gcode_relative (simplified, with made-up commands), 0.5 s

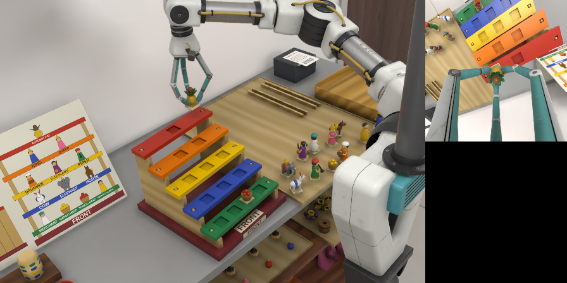R 675 -97 312, -1 0 -100, 84 54 -1, 26, tips 0 -19 199, 17 10 199, -17 10 199. Base. Camera -304 687 1028, 62 -54 -57, -70 -71 -9

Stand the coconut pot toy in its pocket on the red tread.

G91 G1 X10.2 Y44.8 Z-39.0 A-0.1 B-0.2 C0.6 S11.6
